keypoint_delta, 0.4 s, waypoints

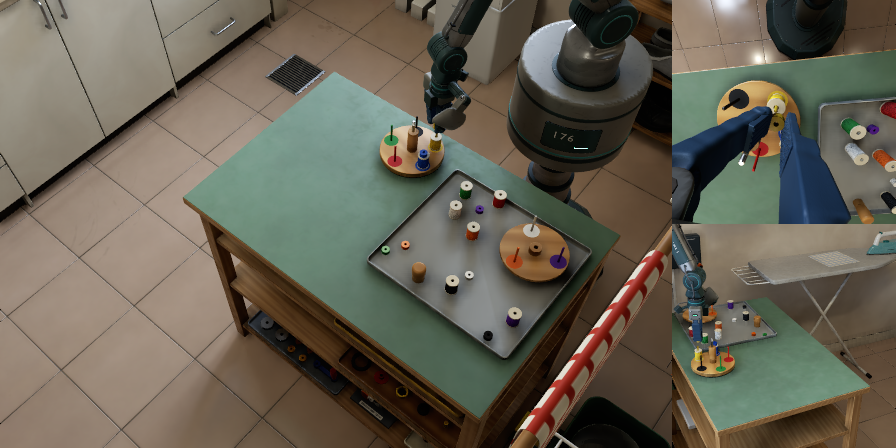R 216 1394 1295, 1 100 0, 45 -1 -89, 17. Base. Camera 2331, -3 81 58, 100 4 0

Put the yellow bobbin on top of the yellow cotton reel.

R501513504501500497497500505 B500500500
